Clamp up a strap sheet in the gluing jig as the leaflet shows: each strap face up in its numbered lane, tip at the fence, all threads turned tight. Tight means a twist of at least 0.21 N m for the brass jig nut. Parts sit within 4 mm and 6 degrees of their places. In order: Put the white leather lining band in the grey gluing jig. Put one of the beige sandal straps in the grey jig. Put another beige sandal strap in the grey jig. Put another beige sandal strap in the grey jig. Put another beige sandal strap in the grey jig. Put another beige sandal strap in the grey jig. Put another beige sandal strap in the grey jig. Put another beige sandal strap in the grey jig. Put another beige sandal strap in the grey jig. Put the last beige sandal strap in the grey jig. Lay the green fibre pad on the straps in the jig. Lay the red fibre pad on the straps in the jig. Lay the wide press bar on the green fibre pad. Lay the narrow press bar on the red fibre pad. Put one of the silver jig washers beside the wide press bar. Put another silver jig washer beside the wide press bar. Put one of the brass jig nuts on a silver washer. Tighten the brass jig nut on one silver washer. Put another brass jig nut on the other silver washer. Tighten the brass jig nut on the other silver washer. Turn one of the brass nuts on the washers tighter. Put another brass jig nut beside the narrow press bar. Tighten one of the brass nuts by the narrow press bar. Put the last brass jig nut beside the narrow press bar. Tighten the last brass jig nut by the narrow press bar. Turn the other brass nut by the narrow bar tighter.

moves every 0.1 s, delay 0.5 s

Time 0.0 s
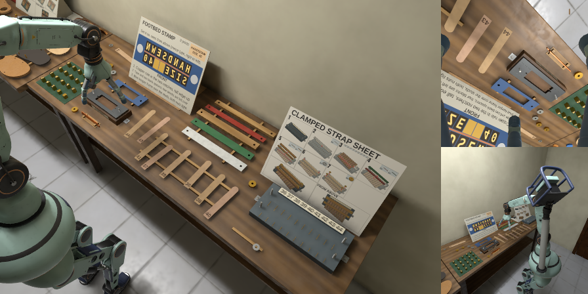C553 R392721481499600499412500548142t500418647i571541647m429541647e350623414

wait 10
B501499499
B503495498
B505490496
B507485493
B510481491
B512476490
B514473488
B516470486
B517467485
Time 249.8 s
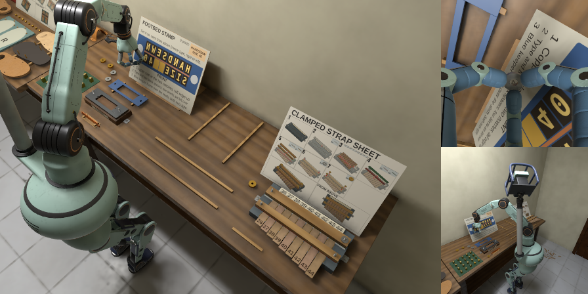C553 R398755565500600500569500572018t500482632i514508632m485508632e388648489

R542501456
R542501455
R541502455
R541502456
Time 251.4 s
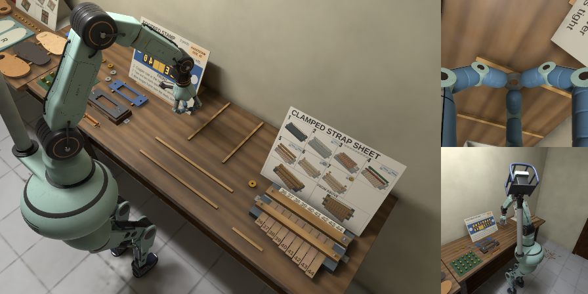C553 R468758490500600501569500572018t500482632i514508632m485508632e415636455

R542502456
R541502456
R541502456
R541501456499500499500
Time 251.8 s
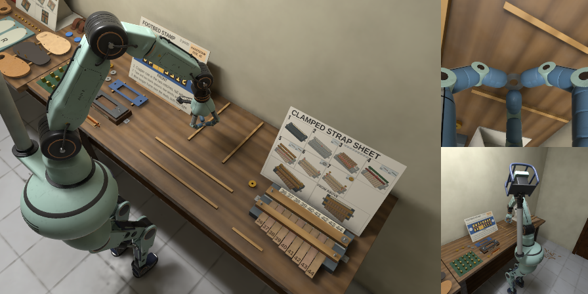C553 R486758471500600501569500572018t500482632i514508632m485508632e425640448

R541501456
R542502455
R542502455
R541502456
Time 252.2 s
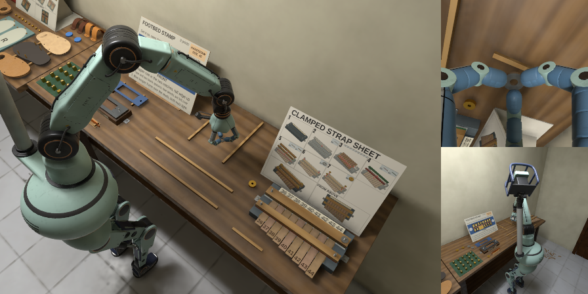C553 R504759451499600501569500572018t500482632i515507632m486508632e436647440

R540502456
R539502458
R537502462499500499500
R528503471
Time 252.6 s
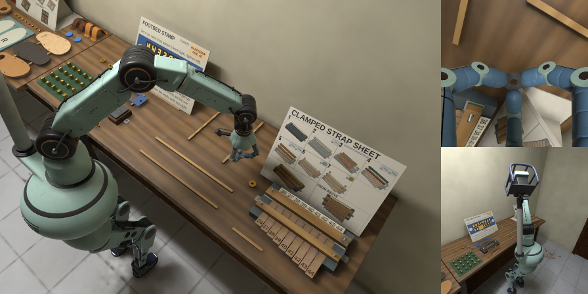C553 R523760431499600501569500572018t500482632i515507632m486508632e447659430

R518504482
R509502491
hold
hold
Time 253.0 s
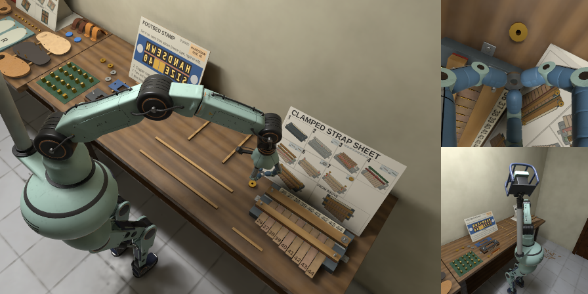C553 R540761413499600501569500572018t500482632i515507632m486508632e458679419

hold
hold
hold
hold
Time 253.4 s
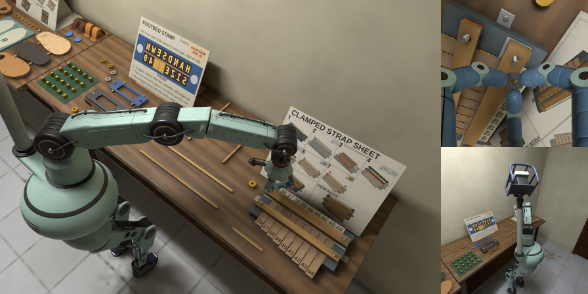C553 R547762405500600500569500572018t500482631i515507632m486508632e461690415

R497506501
R495512502
R496512502t500502499m502498498
R499509502
R500508501
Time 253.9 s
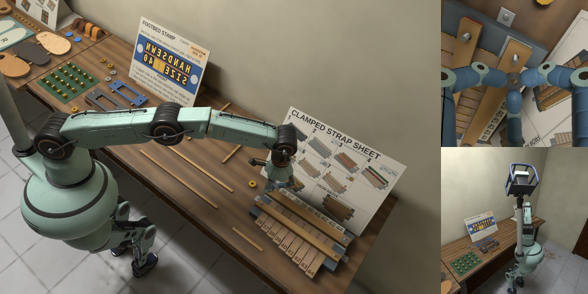C553 R547762406500600500569500572018t500482631i515507632m486508632e461689415

R500507500
R500507500
R500507500
hold
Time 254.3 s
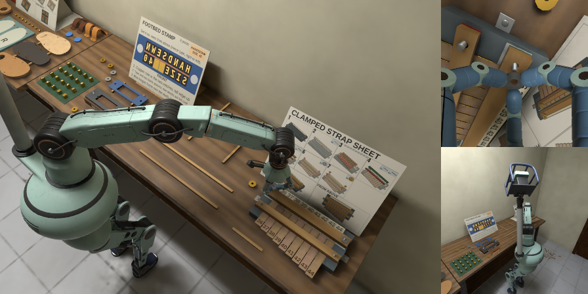C553 R545766406500600500569500572018t500482632i515507632m485508632e460687416

hold
hold
R500504500
R500508500
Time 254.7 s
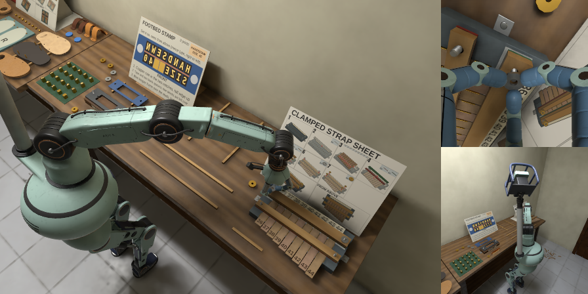C553 R545769406500600500569500572018t500482632i515507632m485508632e461689416

R500508500
R500506500
hold
R500501500
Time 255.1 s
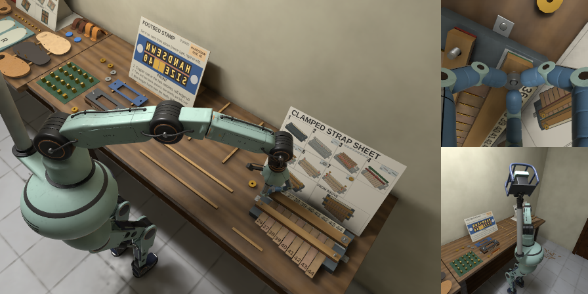C553 R545771406500600500569500572018t500482632i515507632m485508632e461689416

hold
hold
Rt500501500i498499499m501499499
Rt500499500i499500500m501500500
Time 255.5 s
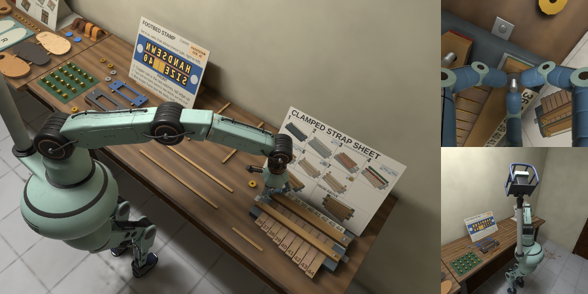C553 R545773406500600500569500572018t500482632i515507632m485507632e461690416

Rt500498500i502501500m498501500
Rt500495500i504502500m496502500
Rt500496500i505503500m496503500
Ri504503500m496503500
hold
Rt500499501i501502501
Rm499501501
hold
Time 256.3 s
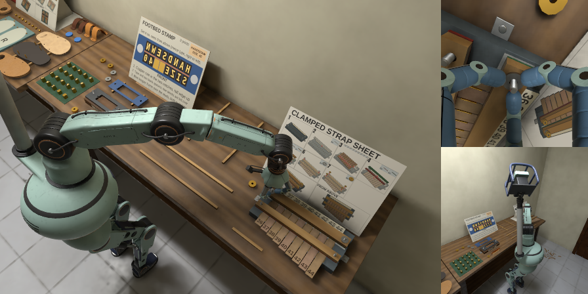C553 R545773406500600500569500572023t500479632i517508632m483509632e461690416

hold
R500494500
R500488500
R500481500
R500478500
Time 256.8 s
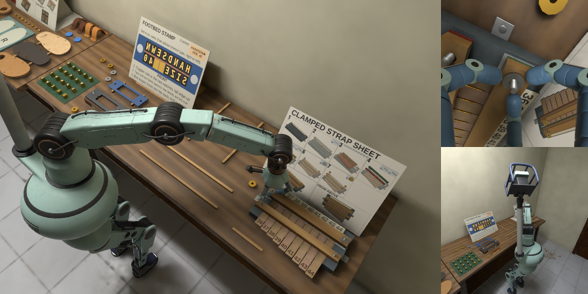C553 R545773406500600500569500572030t500477633i520511633m480511633e461690416

R500478500
R499483500
R499491500
hold
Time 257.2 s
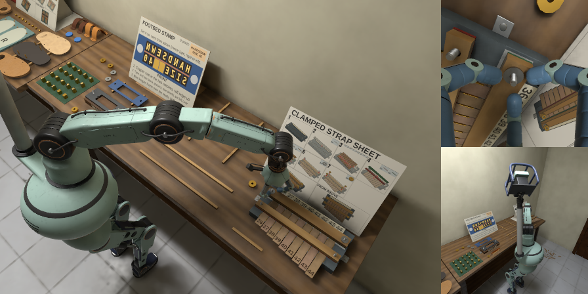C553 R545769406500600500569500572030t500477633i520511633m480511633e460688416

hold
hold
hold
Rt500494506i506504506m494504506
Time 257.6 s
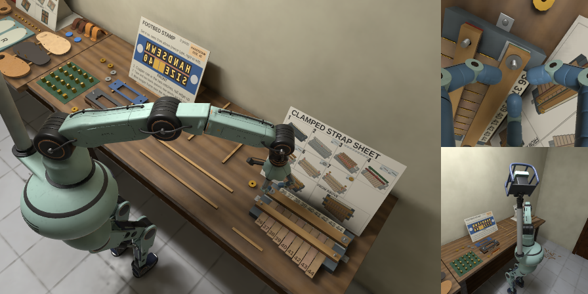C553 R545761406500600500569500572030t500477633i520511633m480511633e459684416

Rt500478513i522513514m479513514
Rt500455515i537521515m464521515
Rt500452508i543525508m457525508
Ri530517501m470517501
Rt500482497i518510497m482510497
hold
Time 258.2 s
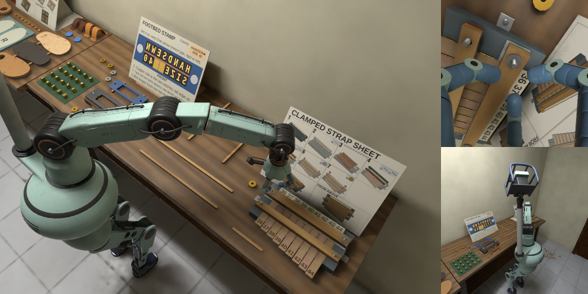C553 R545761406500600500569500572045t500470639i526515639m474515639e460685416

Rt500496499
Rt500499500i500500499m500500499
R496499504t500514501i490494500m510494500
R489499511t500514500i489494500
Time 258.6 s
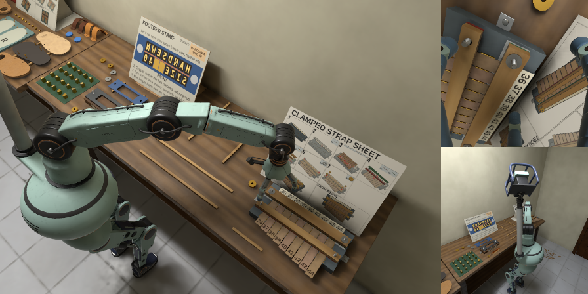C553 R545761406500600500569500572140t500422647i567539648m433539648e460685416

R478500521i490494500m510494500
R467500531t500506499i490495500m510494500
R460499537500498501500t500504500i490494500m510494500
R456499540500495501500t500505500i490494500m510494500
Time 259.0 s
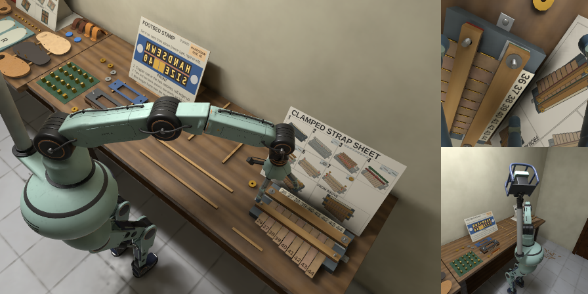C553 R545761407500600500569500572141t500421647i568539647m432539647e459683417

R455500541500493501500t500506500i490494500m510494500
R455501542500491501500t500507500i490494500m510494500
R454501542500489501500t500508500i490494500m510494500
R455500541500487501500t500509500i490494500m510494500
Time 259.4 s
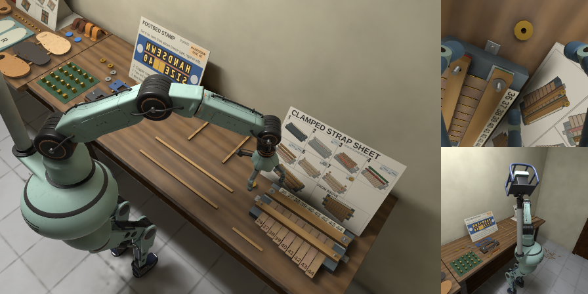C553 R532761419501600500568500573111t500435647i554531647m446531647e451664425

R455500541500486501500t500509500i490494500m510494500
R455500541501486501500t500509500i489494500m511494500
R455500542501486501500t500510500i489494500m511494500
R455500542500486501500t500512500i495497500m505497500
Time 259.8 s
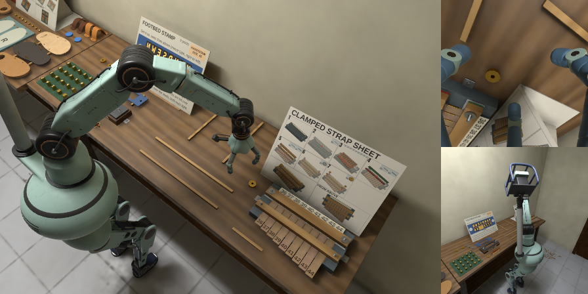C553 R512761437501600499558500582088t500442647i542524647m458524647e439649435

R456500542500486501500t500512500i495497500m505497500
R456500541500486501500t500512500
R455500541500485501500t500504499i494496498m507496498
R455500542501486501500t500513496i481489492m519489492
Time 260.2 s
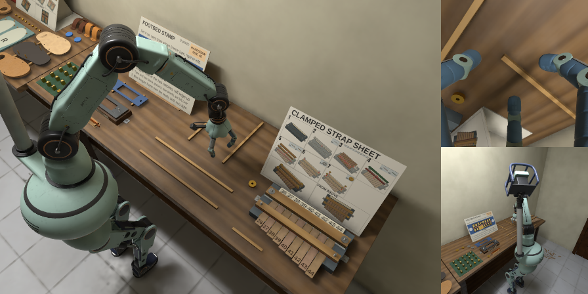C553 R492761456501600500539500592062t500454647i530517647m470518647e427640444

R455500542501486501500t500506499i493496498m507496498
R455499542501486501500t500514496i486492494m514492494
R456500543500486501500t500497502i510506504m489506504
R457500544500486501500
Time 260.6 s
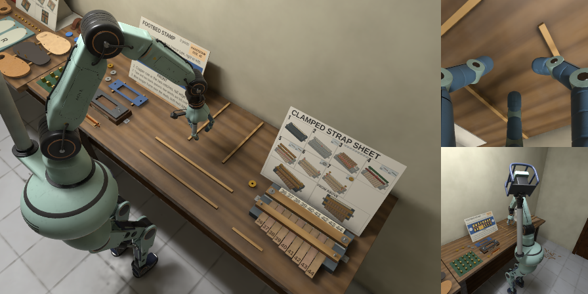C553 R472761474501600499518501598045t500467647i525514647m475514647e416635451

R457500545501486501500
R458500545501485501500
R459500545501485501500
R459500546501486501500
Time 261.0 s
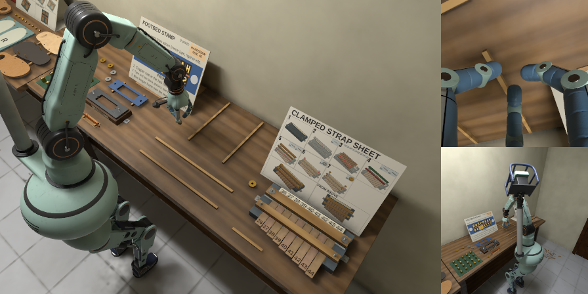C553 R452761492500600499497501600018t500478644i513507642m487507642e407632457

R460500547501486500500
R460500547500486500500
R460500547500486501500
R461500547501486501500
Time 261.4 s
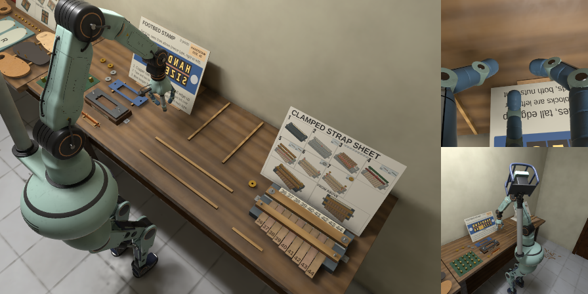C553 R434761512500600499475501597041t500471646i524514646m475514646e401633464

R460500547501486501500
R460500546501486501500
R460500546501486501500
R460500547500486500500
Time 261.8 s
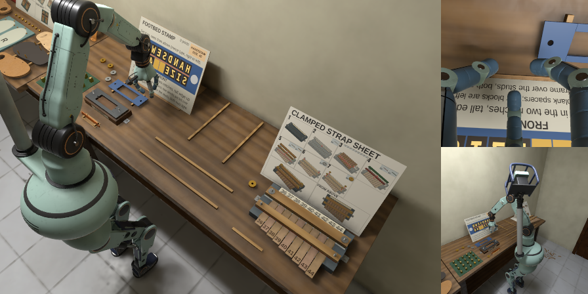C553 R416761532501600499455501589042t500471646i525514646m475514646e395637474

R460500546500486500500
R460500546501486501500
R460500545501486501500
R460501546501487500500
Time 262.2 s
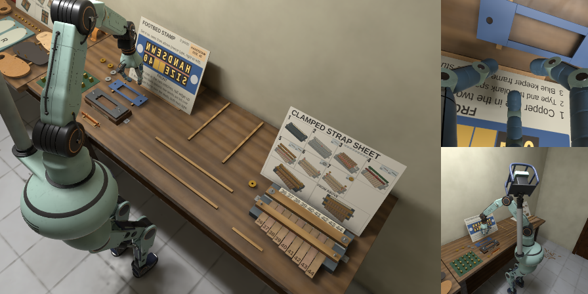C553 R398761552500600499436501577042t500471646i525514646m475514646e388644485

R460502546501489500500
R460504546501491500500
R465512541501494500500
R471524534501496501500
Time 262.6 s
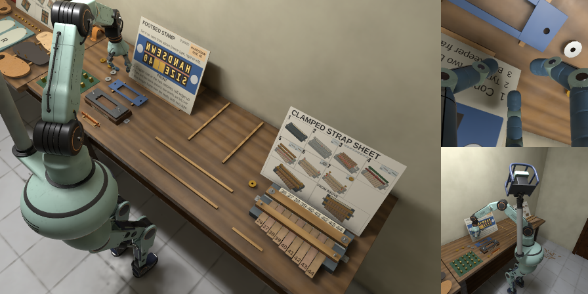C553 R381761573500600499421501562042t500471646i525514646m475514646e380655497

R481528522
R492526510
R500517503
R502507500501500500500
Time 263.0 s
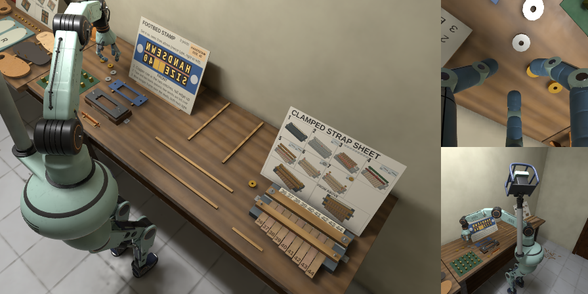C553 R364763592501600499414501550042t500471646i524514646m475514646e370676510

hold
hold
R499507500500509500500
R498514500500517500500
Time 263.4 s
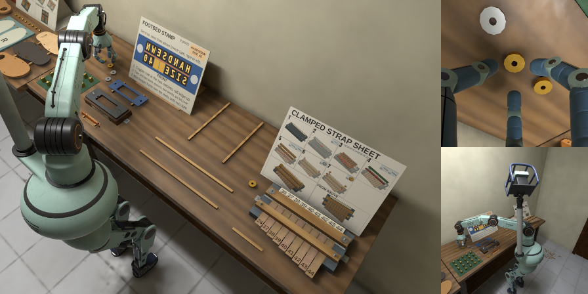C553 R358774598500600499413500549042t500471646i524514646m475514646e366691514

R499516500500514500500
R500513500500507500500
R500510501500503500500
R500508500
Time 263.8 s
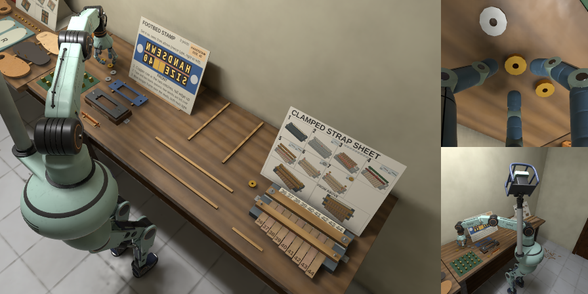C553 R358775598500600500415500553042t500471646i524514646m475514646e366691514

hold
hold
R500500500
hold
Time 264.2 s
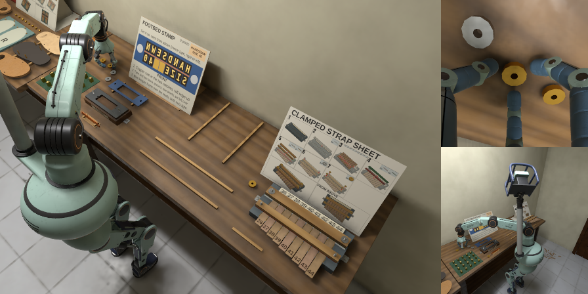C553 R358781598500600499424500565042t500471646i524514646m475514646e366695515

Rt500506500i495497500m505498500
Rt500502500i499499500m501500500
Rt500505499i493496498m507496498
Rt500505500i496498500m504498500
Rt500504500
Rt500504500i498499501m502499501
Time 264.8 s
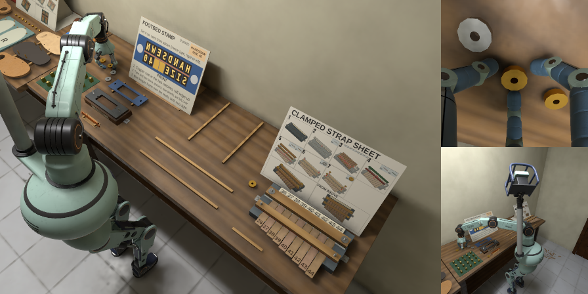C553 R358782598500600499424500565041t500471646i524514646m475514646e366695515

Rt500504500i497498500m503498500
Rt500501500i499500500m501499500
Rt500505498i493496497m507496497
Rt500510495i487493493m513493493
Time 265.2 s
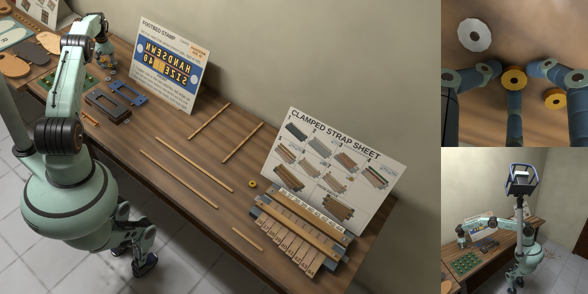C553 R358782598500600499424500565029t500477646i519511646m480511646e366695515

Rt500512494i484491491m516491491
Rm515491492
hold
hold
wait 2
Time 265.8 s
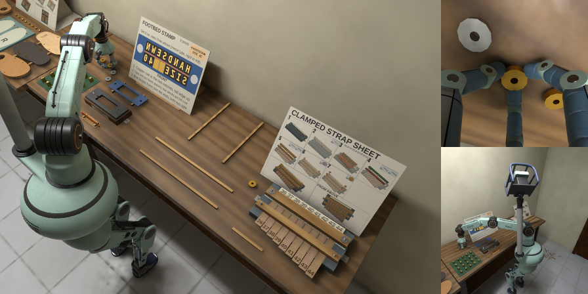C553 R358782598500600499424500565024t500480646i517510646m483510646e366695515

R500495500
R500491500
R500489500
R500488500
R500483500
R501478499
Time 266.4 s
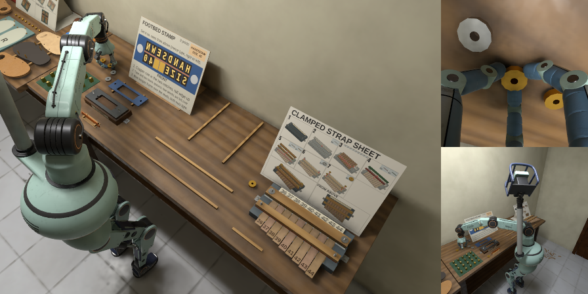C553 R358782598500600499424500565024t500480646i517510646m483510646e366695515

R507468493
R515462485
R528471472500499500500
R538486461
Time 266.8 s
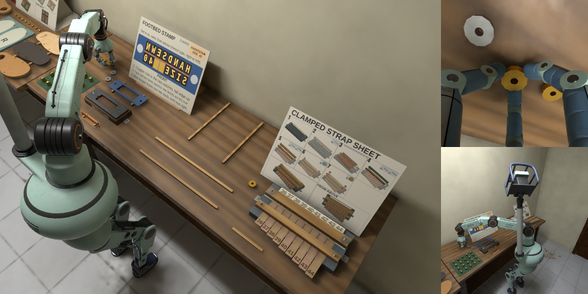C553 R358777598500600499424500565024t500480646i517510646m483510646e366691514

R543494456500499500500
R543498456499498500500
R543500456499497500500i486491493m514492493
R542500457
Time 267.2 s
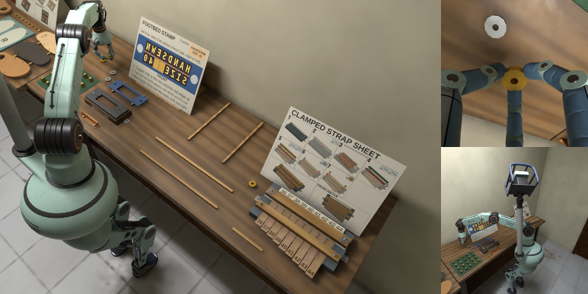C553 R363763594500600500424500564023t500480646i517510646m482510646e371673508

R543499455499498499500
R544499455499497499500
R544500456
R544500456499498500500
